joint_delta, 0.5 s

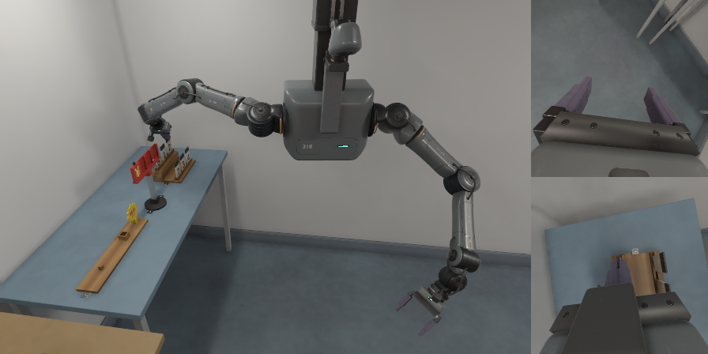R joints 61 123 -144 50 -50 30 -147, -399 -772 943, -56 7 -83, 12 99 0, 3. L joints 31 51 -66 70 -33 19 -138, 477 282 640, 28 -65 -71, -81 -56 19, 94. Torso joints 379. Base. Camera 1242 -191 1718, -85 -3 -53, -3 100 -2

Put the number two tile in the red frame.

R323557649569463545473497 L500499500498500501499500 B500500500
